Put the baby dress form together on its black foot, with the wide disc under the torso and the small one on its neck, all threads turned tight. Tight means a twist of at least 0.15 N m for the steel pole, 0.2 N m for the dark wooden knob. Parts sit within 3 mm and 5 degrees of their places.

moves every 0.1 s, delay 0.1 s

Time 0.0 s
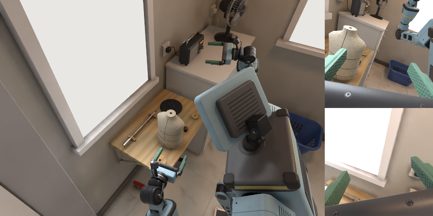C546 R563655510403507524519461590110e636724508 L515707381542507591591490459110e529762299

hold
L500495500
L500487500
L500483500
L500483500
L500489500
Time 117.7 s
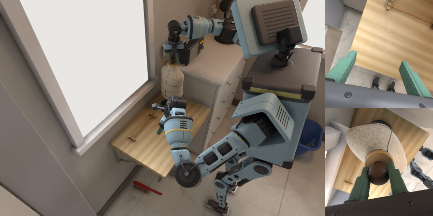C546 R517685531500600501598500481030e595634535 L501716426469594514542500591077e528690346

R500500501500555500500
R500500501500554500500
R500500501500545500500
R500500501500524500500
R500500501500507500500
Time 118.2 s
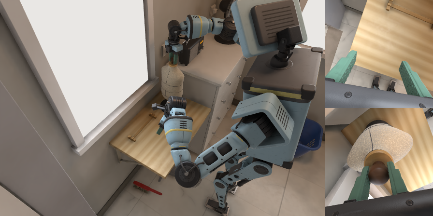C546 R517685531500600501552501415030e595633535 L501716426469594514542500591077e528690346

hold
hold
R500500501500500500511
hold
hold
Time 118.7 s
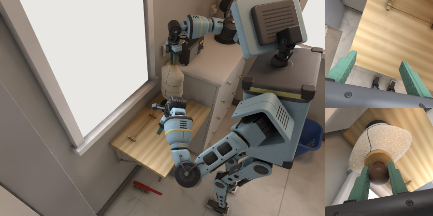C546 R517685532500600501551501414041e595633535 L501716426469594514542500591077e528690346

hold
R500500499500492500500
R500500499500472500500e500499499
R500501500500456500500
R500500500500450500500
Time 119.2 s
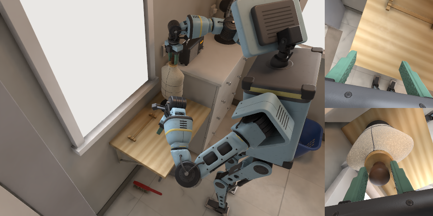C546 R517685532500600501579501439041e595633535 L501716426469594514542500591077e528690346

R500501500500450500500
R500500500500450500500
R500500500500450500500
R500499500500450501500
R500500500500449501500
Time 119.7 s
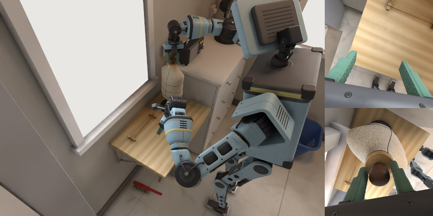C546 R517685532500600501595500530041e595635536 L501716426469594514542500591077e528690346

R500500500500449500500
R500501500500450500500
R500500500500450500500
R500500500500450500500
R500500500500450501500
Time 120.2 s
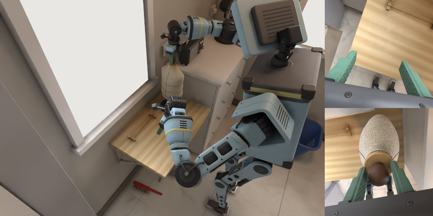C546 R517685532500600501529499596041e594637536 L501716426469594514542500591077e528690346

R500500500500450501500
R500500500500450500500e500499499
R500500500500450500500
R500500500500449500500
R500501500500449500500
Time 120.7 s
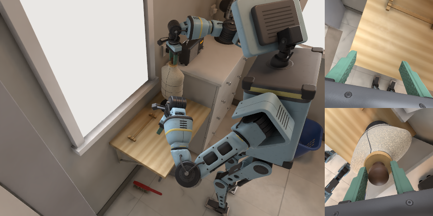C546 R517685531500600501438499578041e595638537 L501716426469594514542500591077e528690346

R500500500500450500500
R500499500500450500500
R500500501500450500500
R500500500500449500500
R500500500500450500500
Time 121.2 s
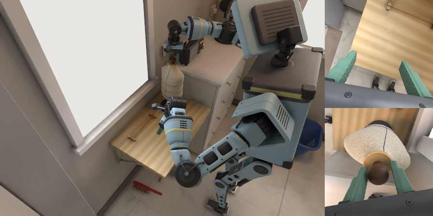C546 R517685532500600501400500493041e594639537 L501716426469594514542500591077e528690346

R500500500500450500500
R500500500500450500500
R500500500500449500500
R500500500500450500500
R500500500500458500500
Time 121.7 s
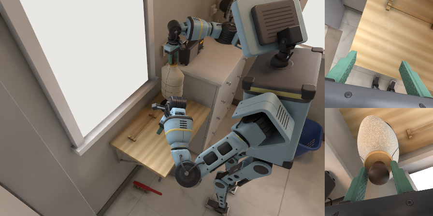C546 R517685532500600501449501414041e594640537 L501716426469594514542500591077e528690346

R500500500500477500500
hold
hold
R500500500500500500475
hold
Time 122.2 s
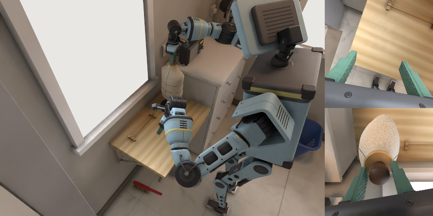C546 R517685532500600501467501406033e594641537 L501716426469594514542500591077e528690346

hold
hold
R500500500500509500500
R500500500500530500500
R500500500500547500500e501495500
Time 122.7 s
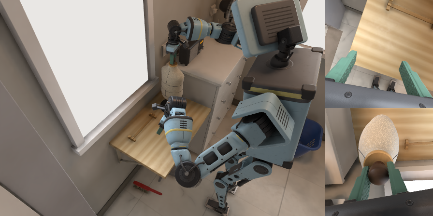C546 R517685531500600501440501420030e594641537 L501716426469594514542500591077e528690346

R500500500500554500500
R500500500500554500500
R500500500500554500500
R500500500500554500500
R500500500500554500500
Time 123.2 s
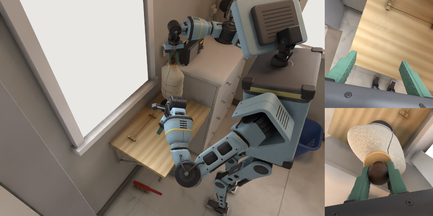C546 R517685532500600501400500500030e594639537 L501716426469594514542500591077e528690346

R500500500500555500500
R500500500500554500500
R500500500500554500500
R499500500500554500500
R499500500500554500500
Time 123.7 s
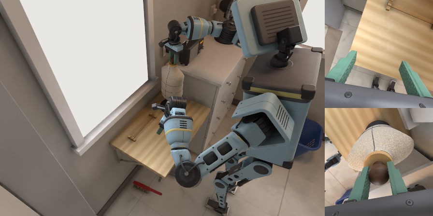C546 R518685531500600501449499586030e594638537 L501716426469594514542500591077e528690346

R499500500500555500500
R499500500500555500500
R499500501500554500500e501495498
R499501501500554500500
R499501501500554500500
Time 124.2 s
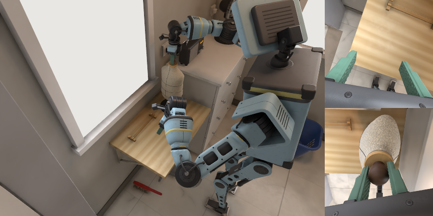C546 R518685531500600501549499587030e595636536 L501716426469594514542500591077e528690346

R499501501500555500500
R499501501500555500500
R500501501500554500500
R500501501500554500500
R500501501500554500500
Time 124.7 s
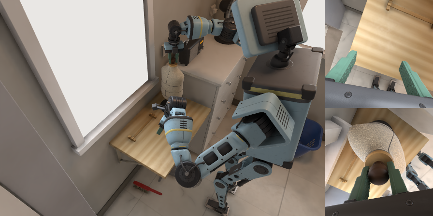C546 R518685531500600501600500492030e595635536 L501716426469594514542500591077e528690346

R500501501500554500500
R500501501499554500500
R500501501499554500500e500493497
R500501501500546499500
R500501501500525499500
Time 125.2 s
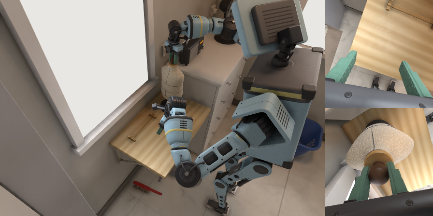C546 R517685531500600501557501418030e595632534 L501716426469594515542500591077e528690346

hold
hold
R500501501500500500511
hold
hold
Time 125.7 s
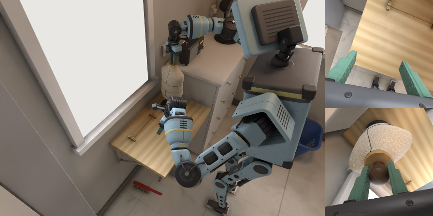C546 R517686532500600501551501414041e595632534 L501716426469594514542500591077e528690346

hold
R501499499500498500500
R501499499500481500500
R500500500500459500500
R499501500500448500500
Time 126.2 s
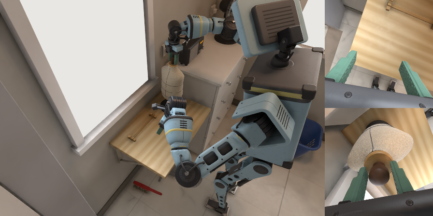C546 R518685532500600501575501434041e595633535 L501716426469594514542500591077e528690346

R499500500500446500500
R500500500500446500500
R501500500500446500500
R500500500501446500500
R500500500501446500500
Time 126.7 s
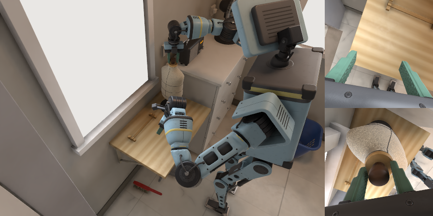C546 R517685532500600502591499541041e595635536 L501716426469594514542500591077e528690346

R500501500500446500500
R500501500500446500500
R500500500500446500500
R500499500500446500500
R500500500500446501500
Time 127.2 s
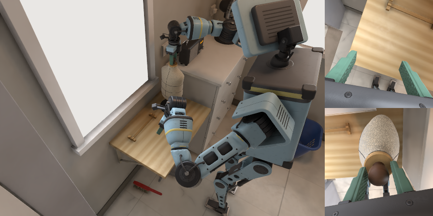C546 R518685532500600502522498598041e595637536 L501716426469594514542500591077e528690346

R500501500500446501500
R499500501500446500500
R499500500500446500500
R500500499500446500500
R501500500500446500500
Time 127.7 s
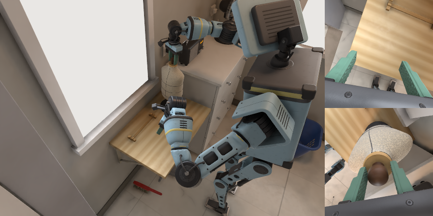C546 R517685532499600501427499568041e595639537 L501716426469594514542500591077e528690346

R500500500500446500500e500499500
R500500500501446500500
R500500499500446500500
R500499500500446500500
R500501500500446500500
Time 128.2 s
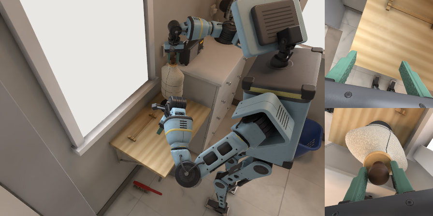C546 R517685532499600501404500472041e595639538 L501716426469594514542500591077e528690346

R500501500500448500500
R500500500500465500500
R500499500500486500500
R500500500
R500500500500500500475
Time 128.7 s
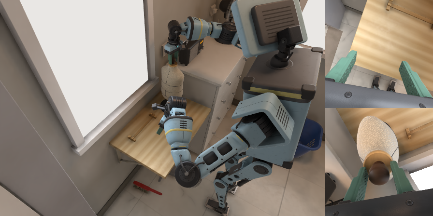C546 R517685532500600500432500427041e594640537 L501716426469594514542500591077e528690346

hold
hold
hold
R500500500500502500500
R500500500500519500500
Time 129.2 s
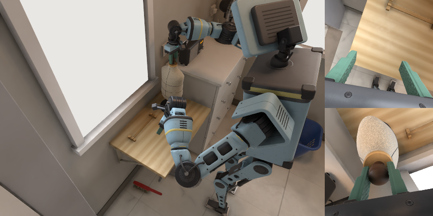C546 R517685531500600500431500428030e594640537 L501716426469594514542500591077e528690346

R500500500500541500500
R500500500500551500500
R500500500500554500500
R500500500500554500500
R500500500500554500500
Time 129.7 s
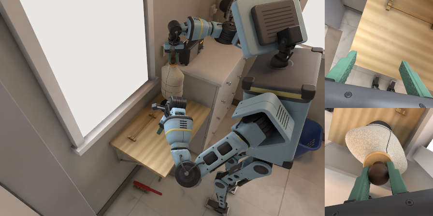C546 R517685532499600501401499511030e595639538 L501716426469594514542500591077e528690346

R500500500500554500500e500495498
R500500500500554500500
R499500500499554500500
R499500500499555500500
R500500500500555500500
